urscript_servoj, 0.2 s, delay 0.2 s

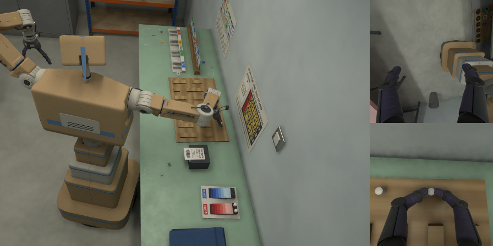R joints 17 82 -25 82 -67 -34 -115, 304 -718 24, 13 -48 -87, -97 -26 0, 11, tips 0 -14 145, 0 13 146. L joints -9 131 19 124 -68 35 -128, 290 413 235, 0 0 -100, 0 -100 0, 126, tips 0 75 146, 0 -74 147. Torso joints 448. Base. Camera -938 -458 1528, 62 -2 -79, 16 -98 15
servoj([0.2896, 1.4340, -0.4337, 1.4383, -1.1665, -0.5959, -2.0028]) # right
rq_move(233) # right
set_thumb([0.000, -0.014, 0.145]) # right
set_index([0.000, 0.013, 0.146]) # right
servoj([-0.1507, 2.2875, 0.3390, 2.1626, -1.1938, 0.6137, -2.2339]) # left
rq_move(0) # left
set_thumb([0.000, 0.075, 0.146]) # left
set_index([0.000, -0.074, 0.147]) # left
set_torso([0.448])
set_base([0.000, 0.000, 0.0000])

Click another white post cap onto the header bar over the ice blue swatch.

servoj([0.3006, 1.5006, -0.4092, 1.4923, -1.2459, -0.5537, -1.9178]) # right
rq_move(255) # right
set_thumb([0.000, -0.007, 0.143]) # right
set_index([0.000, 0.002, 0.142]) # right
servoj([-0.1489, 2.2868, 0.3386, 2.1640, -1.1945, 0.6137, -2.2335]) # left
